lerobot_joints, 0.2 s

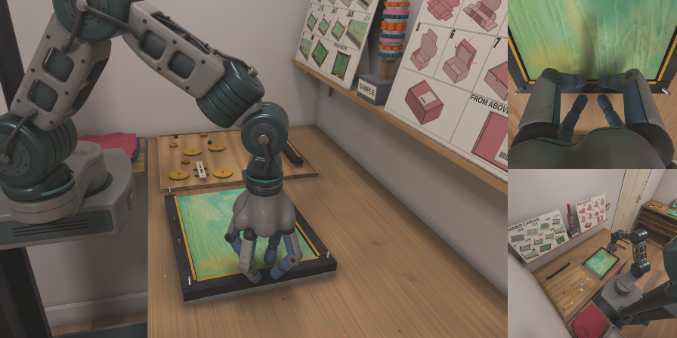R joints 95 -76 28 106 0 46 23, 408 -291 48, 0 0 -100, 74 -67 0, 35, tips 0 -28 156, 26 0 156, 0 26 156, -26 0 155. Torso joints 560. Base. Camera 256 -844 520, 21 87 -44, 97 -23 1
{"j1.pos": 95.4, "j2.pos": -76.4, "j3.pos": 28.4, "j4.pos": 106.2, "j5.pos": 0.0, "j6.pos": 45.6, "j7.pos": 23.1, "grip.pos": 22, "thumb_x.pos": 0.0, "thumb_y.pos": -28.0, "thumb_z.pos": 155.9, "index_x.pos": 26.5, "index_y.pos": 0.0, "index_z.pos": 155.7, "middle_x.pos": 0.0, "middle_y.pos": 26.3, "middle_z.pos": 155.7, "ring_x.pos": -26.2, "ring_y.pos": 0.0, "ring_z.pos": 155.4, "t1.pos": 559.6, "forward.pos": 0.0, "left.pos": 0.0, "turn_left.pos": 0.0}

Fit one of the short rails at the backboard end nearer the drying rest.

{"j1.pos": 95.4, "j2.pos": -76.4, "j3.pos": 28.4, "j4.pos": 106.3, "j5.pos": 0.0, "j6.pos": 45.6, "j7.pos": 23.0, "grip.pos": 30, "thumb_x.pos": 0.0, "thumb_y.pos": -34.7, "thumb_z.pos": 158.1, "index_x.pos": 34.7, "index_y.pos": 0.0, "index_z.pos": 158.4, "middle_x.pos": 0.0, "middle_y.pos": 33.3, "middle_z.pos": 157.7, "ring_x.pos": -34.3, "ring_y.pos": 0.0, "ring_z.pos": 158.2, "t1.pos": 559.6, "forward.pos": -0.1, "left.pos": 0.0, "turn_left.pos": 0.0}
